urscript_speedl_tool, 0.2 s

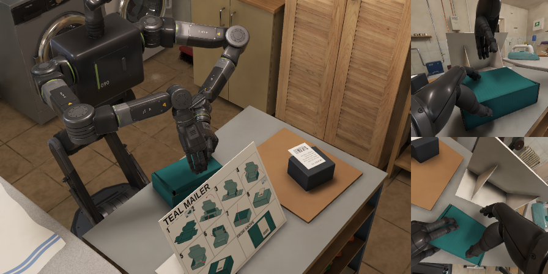R -55 1257 1343, -15 97 21, 55 26 -79, 96, tips 15 -12 123, 21 106 124, 4 106 125, -12 107 121, -28 104 102. L -49 1348 1423, -27 68 -68, -49 51 71, 85, tips 15 3 125, 24 -95 125, 7 -99 125, -10 -41 61, -22 -40 55. Base. Camera 2279, -1 66 75, 100 1 0

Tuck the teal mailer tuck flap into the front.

speedl(in_tool([0.000, 0.000, 0.000, 0.00, 0.00, 0.00]), a=5) # right
rq_move(0) # right
set_thumb([0.000, 0.000, 0.000]) # right
set_index([0.000, 0.000, 0.000]) # right
set_middle([0.000, 0.000, 0.000]) # right
set_ring([0.000, 0.000, 0.000]) # right
set_little([0.000, 0.000, 0.000]) # right
speedl(in_tool([0.000, -0.005, 0.008, -0.04, 0.01, -0.04]), a=5) # left
rq_move(21) # left
set_thumb([0.000, 0.000, 0.000]) # left
set_index([0.000, -0.014, -0.001]) # left
set_middle([0.000, -0.005, 0.000]) # left
set_ring([0.000, 0.000, 0.000]) # left
set_little([-0.002, -0.003, 0.007]) # left
set_base([0.000, 0.000, 0.00])
